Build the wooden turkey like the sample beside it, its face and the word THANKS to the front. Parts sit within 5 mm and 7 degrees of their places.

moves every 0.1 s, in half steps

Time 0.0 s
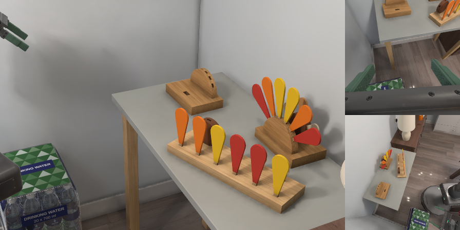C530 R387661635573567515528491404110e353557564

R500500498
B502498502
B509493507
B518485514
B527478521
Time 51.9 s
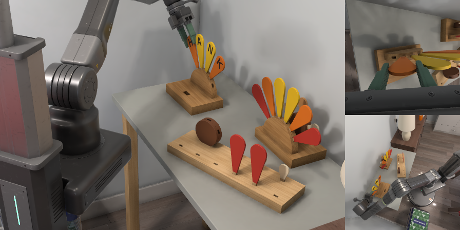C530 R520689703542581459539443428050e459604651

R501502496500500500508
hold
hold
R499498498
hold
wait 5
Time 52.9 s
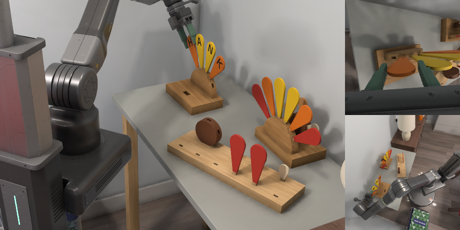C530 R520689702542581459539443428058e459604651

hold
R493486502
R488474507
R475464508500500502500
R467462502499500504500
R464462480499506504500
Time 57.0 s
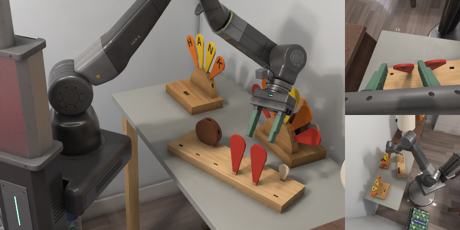C530 R562689545466576444428517567058e510586578

R498502500
R497516497
R498532493
R497544489
R494546484
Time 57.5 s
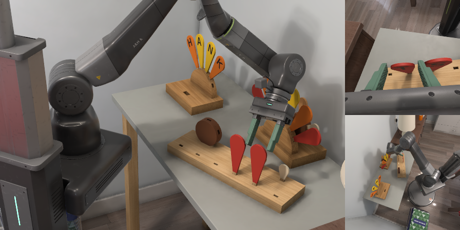C530 R561696543466576444427517567058e513589578

R493536486
R494524490
R497512495
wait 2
R498498501500500500460
R498498501500500500460
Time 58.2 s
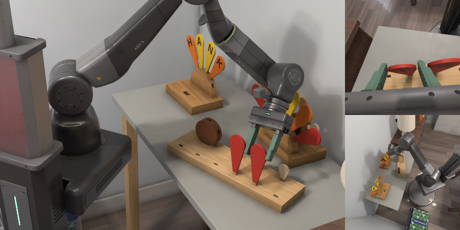C530 R561701541466576444428517567058e515592577

R498498500500500500460
hold
R498498500500500500460
R498500500500500500490
R498500500500500500490
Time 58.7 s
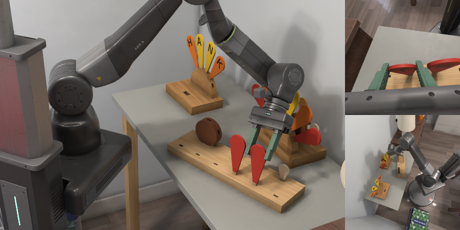C530 R561701541466576444427517567051e515592577

R498498500500500500490
hold
hold
hold
hold
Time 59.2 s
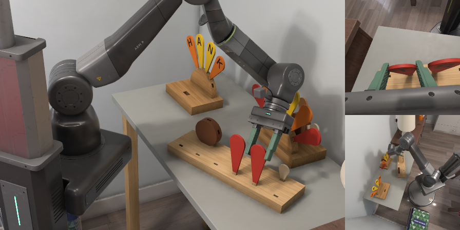C530 R561701541466575444427517567051e516592577

hold
hold
R498500501
hold
hold
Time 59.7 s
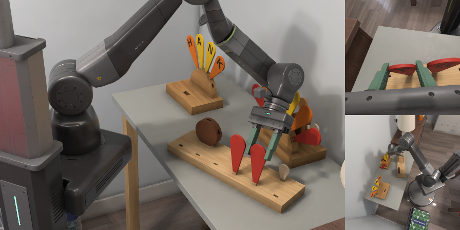C530 R561701541466575444427517567051e516592577

hold
hold
hold
hold
hold
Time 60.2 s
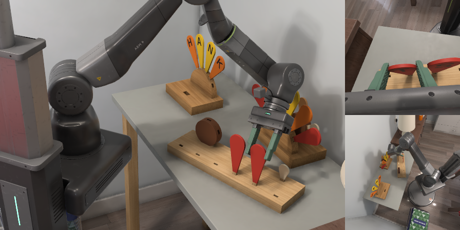C530 R561701541466575444427517567051e516592577

hold
hold
R496484499
R498466501
R499450504
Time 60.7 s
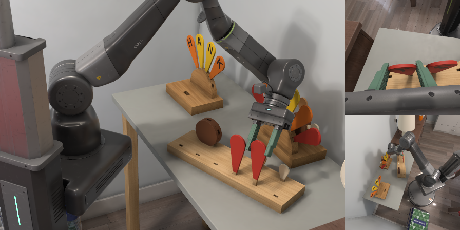C530 R561696541466576444427517567051e514590577

R501442511500498500500
R504444534502488500500
R503450561503476503500
R488456581502456515500
R471462590502440525500
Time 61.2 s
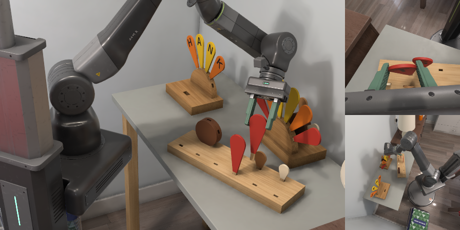C530 R560683555475575438412510547051e505583583

R461468595499434529500
R461472595497436528500
R467474599498440524500
R470476602499446520500
R474476603498448518500
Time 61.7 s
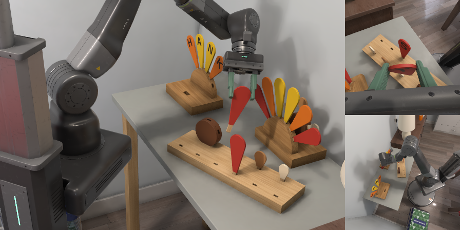C530 R551676582497570428401489493051e490576598

R474478603498450516500
R473482605496452516500
R471488606497452514500
R467498605497454514500
R466506603497454514500
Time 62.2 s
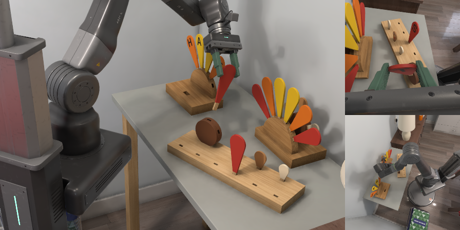C530 R544674611520568429416475452051e478574609

R464512602495456513500
R461516604493456511500
R461518604493456511500
R462518602491456510500
R462516602491456510500
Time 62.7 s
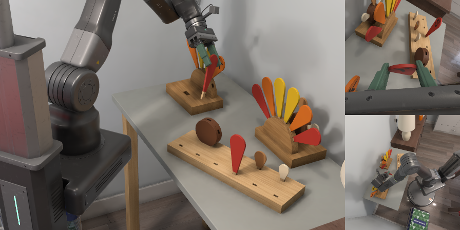C530 R535678638540566437445462426051e469578622

R461516604491458510500
R459516603490458508500
R459516603488460505500
R457514603488460505500
R457514603488462505500
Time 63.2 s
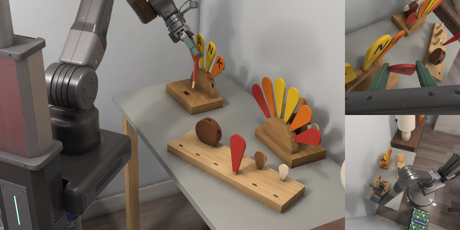C530 R524683667558563448478451416051e459585635

R456514600488464505500
R454514600487464503500
R453514602487464503500
R453514602487464501500
R455514602485464500500
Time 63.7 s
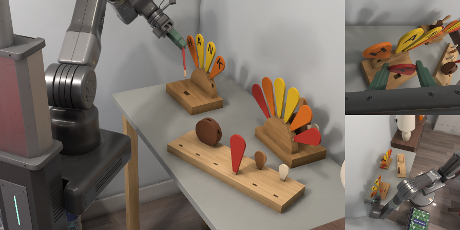C530 R512687694572559462507440420051e449595647

R460516601486466498500
R471518596486468498500
R484520587488468499500
R504524567488470499500
R524524545488474499500
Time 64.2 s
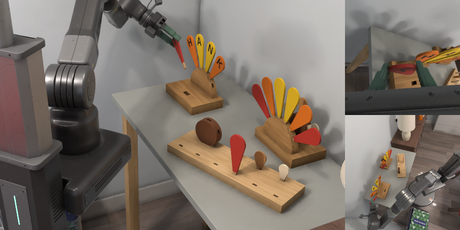C530 R507693717581554476527430434051e443608657

R530520526490480499500
R526514511492486498500
R514506502
hold
hold
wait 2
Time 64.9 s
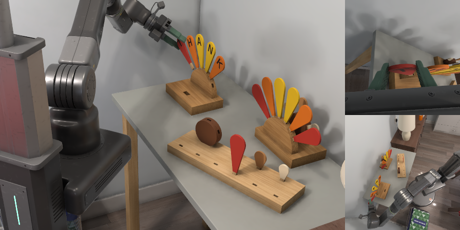C530 R512695720583552481532427440051e446612659

hold
R503498497
hold
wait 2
R503502495
R509508490500498500500
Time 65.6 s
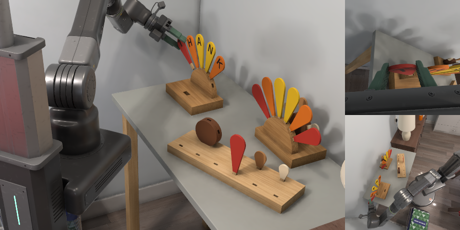C530 R512695720583552481532427440051e446612659

R509510488
R508508485
R508508484
R510512478
R510514478
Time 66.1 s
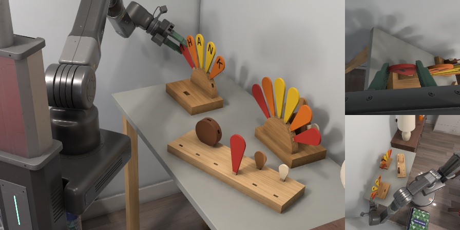C530 R515699716583552481532427440051e448611658

R509510482
R504504491500500502500
hold
R501502494
hold
R501502494500502500510
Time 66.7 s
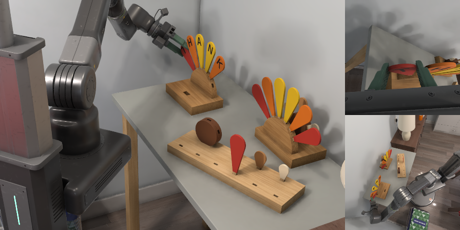C530 R515700714583552482533427440051e449611658

R501502494500502500508
hold
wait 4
R500498498
hold
hold
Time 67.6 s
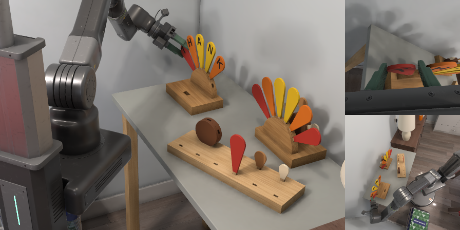C530 R516700713583552481532427440059e449611658

R489492501
R479484503
R465476501501502502500
R460472494505506503500
R473474468513514507500
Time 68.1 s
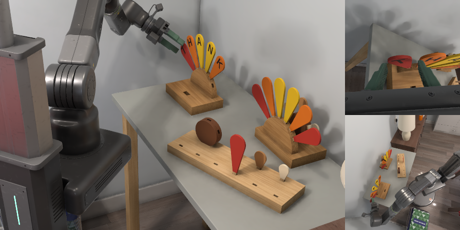C530 R508696713582554480532429437059e445608657

R492480440520522511500
R512484414526532513500
R522488396530540514500
R530492390531542514500
R532492391530544514500
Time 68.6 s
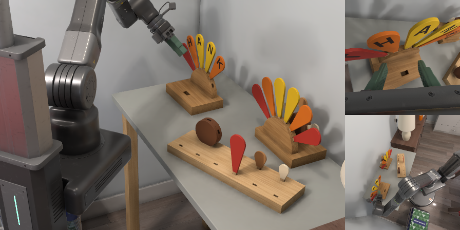C530 R512693692568568473517448416059e449592644

R532492391528546511500
R531492392528548511500
R530492392528548511500
R530492392527548509500
R530494392525550508500
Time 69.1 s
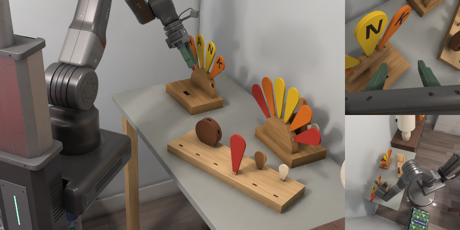C530 R521691660545583467478475406059e458578628

R531494394523552508500
R531492394523554506500
R529492394522554503500
R530492392519554505500
R529492394519554505500
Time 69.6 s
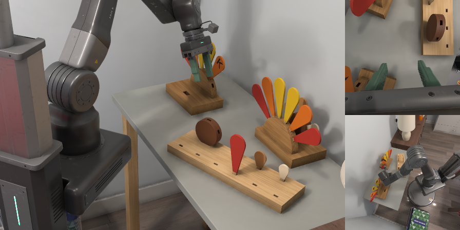C530 R529690632524592468435490424059e467570611

R529492396518556502500
R529492396516558502500
R529492394516560504500
R529492394514560503500
R529494396512558503500
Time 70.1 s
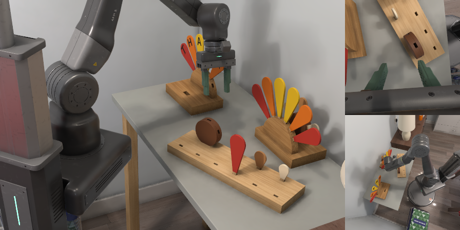C530 R538688604505597474405496468059e474566595

R528494398512558503500
R527492395510560502500
R527492395509560504500
R529494396507560506500
R529496396507560506500
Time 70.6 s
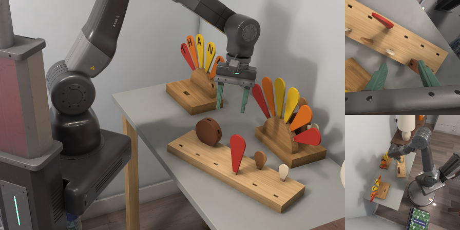C530 R546687577489598485403493523059e482567581

R524500399504560507500
R520502404504558509500
R515506417504552509500
R509510434504542509500
R501510457502528507500
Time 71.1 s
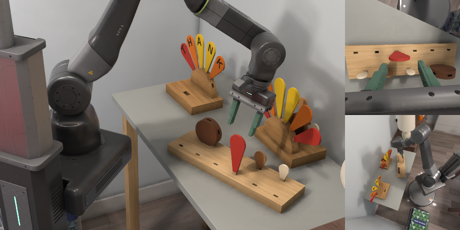C530 R550688555477597498424483563059e493571568

R500508475501516504500
R499504489500508502500
hold
hold
hold
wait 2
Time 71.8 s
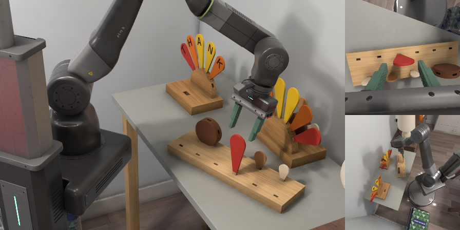C530 R550689553475597499428482567059e495572566

R497498503
hold
R497500503
R498500501
hold
R498500500
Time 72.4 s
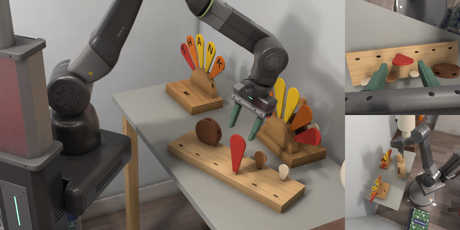C530 R550689553475597499428482567059e495572567

R495514503
R494530507
R492544506
R490548506
R491538504
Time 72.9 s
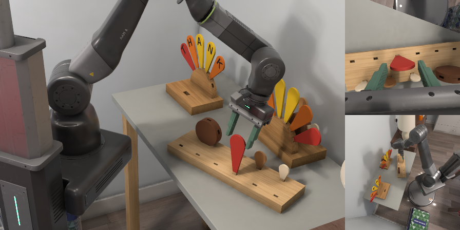C530 R549698554475597499428482567059e499575567

R493524502
R494512500
hold
hold
R500498500500500498460
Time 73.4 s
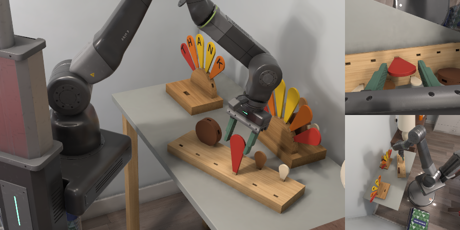C530 R548701555476597499428482567059e500576568

R500498500500500498460
R498498500500500500460
R498498500500500500460
R498500500500500500490
R498500501500500500490
R498498501500500500490
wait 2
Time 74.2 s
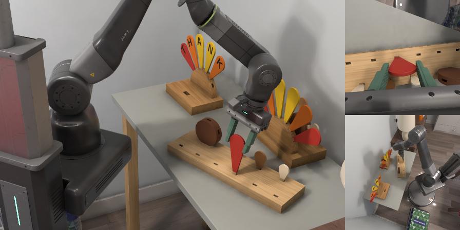C530 R548701555476597499428483567051e500576568

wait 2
R498474500
R500446502500502500500
R501426513500516500500
R501424527500532502500
R505432547499554504500
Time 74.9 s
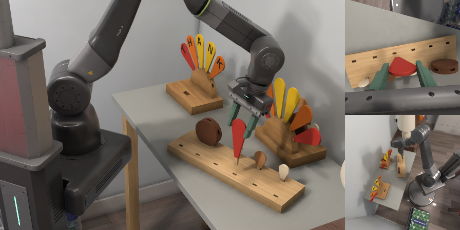C530 R549688557476597502436483575051e493571568

R508444564499572506500
R510460573500580508500
R507476576499582510500
R505492578500580515500
R503504579502580517500
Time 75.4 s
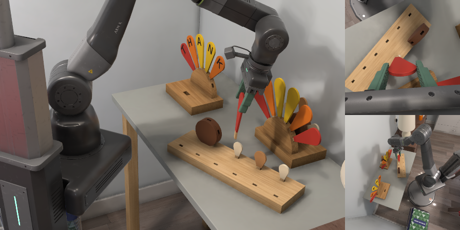C530 R551679574475595516494482598051e490569571

R503512579501580519500
R501514577500580523500
R500516574499578527500
R500518574499576529500
R498518574498576531500
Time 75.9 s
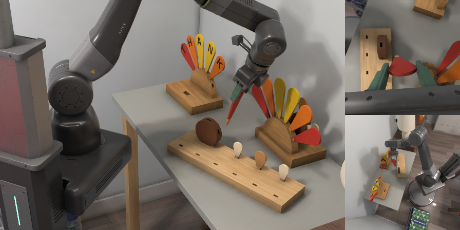C530 R552682594474590535564489576051e494572576

R496518571498576532500
R495518569497574536500
R497518569498572539500
R497518569498572541500
R497516569497572543500
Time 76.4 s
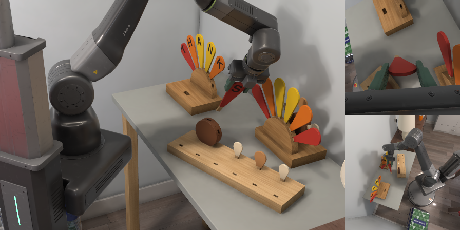C530 R552688614474583550596518519051e498576580

R495516569497570545500
R497516569499568545500
R497518569498566547500
R497518567498566549500
R499514562499560545500
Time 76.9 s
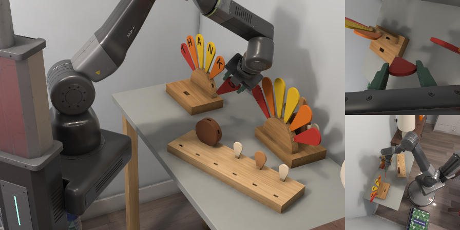C530 R551693634478573565568559457051e502581586

R499512553500552541500
R498508541502540533500
R496506530502528525500
R498502516501516513500
hold
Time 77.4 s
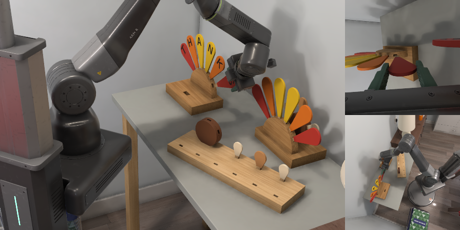C530 R551696644481567572532573440051e504584590

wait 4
R496498499
hold
R497498497
hold
hold
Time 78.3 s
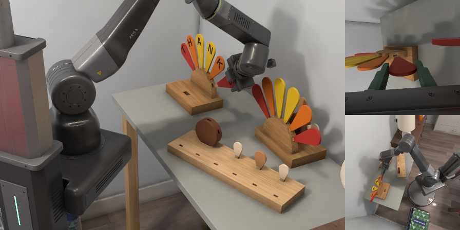C530 R551696644482567572532573440051e504583590

hold
R494502509500500502500
R490506516
R489508518
R490508514
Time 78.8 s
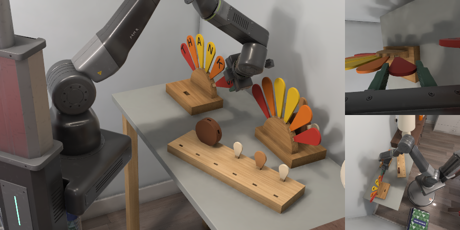C530 R550697647481567572532573440051e504584591

R490510514
R488512515
R487512517
R488510515
hold
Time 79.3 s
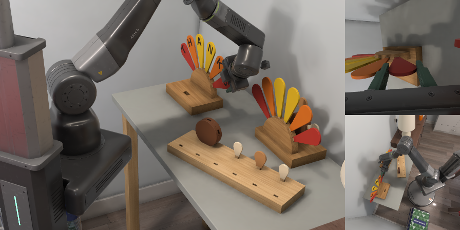C530 R548700651481567572532573440051e504585594

R495502503500498500500
hold
hold
R495502503498500500510
R495502503498500500508
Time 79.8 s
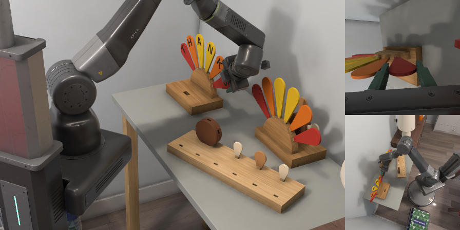C530 R548700651481567572532573440051e504585594

R495502503
hold
hold
hold
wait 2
R502486486
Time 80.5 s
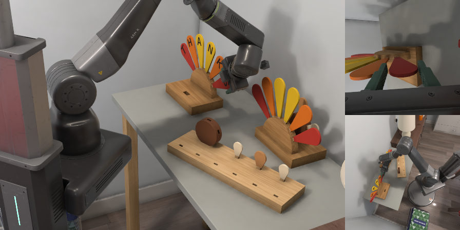C530 R547701652481567571532573440059e504586595

R505474472
R504466453501500494500
R499466440500500485540
R491476432498500475540
R482488432498500467540
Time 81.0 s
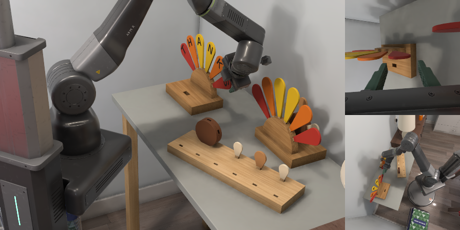C530 R548694639488569571539569439066e499578587

R478498432499500465536
R476502434497500462500
R475504436495502462500
R473504435495502462500
R473504435493500463500
